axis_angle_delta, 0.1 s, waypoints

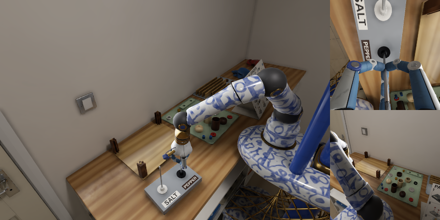R 334 438 114, 5 0 -100, 81 -59 4, 1, tips 0 -9 132, 7 4 132, -7 4 132. Base. Camera -47 884 812, 59 -57 -56, -72 -69 -6

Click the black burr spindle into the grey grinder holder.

position: -0.1 -0.1 -1.2; rotation: -0.04 -0.12 0.99 0.5; gripper: 1.2; thumb: 0.0 1.7 -1.5; index: -2.1 -1.4 -2.3; middle: 2.2 -1.2 -2.3
base: 0.1 0.0 0.0
